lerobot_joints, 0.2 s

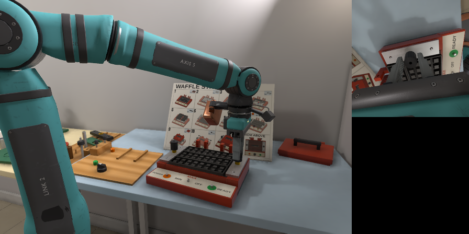R joints 59 -11 117 0 73 -128, 309 -405 89, 0 0 -100, -94 35 0, 33. Camera -349 -310 368, 96 14 -24, 14 -99 -2
{"j1.pos": 58.6, "j2.pos": -10.7, "j3.pos": 117.1, "j4.pos": 0.1, "j5.pos": 73.5, "j6.pos": -128.0, "grip.pos": 30}

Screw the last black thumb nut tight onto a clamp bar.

{"j1.pos": 58.8, "j2.pos": -10.7, "j3.pos": 117.1, "j4.pos": 0.2, "j5.pos": 73.6, "j6.pos": -162.1, "grip.pos": 19}
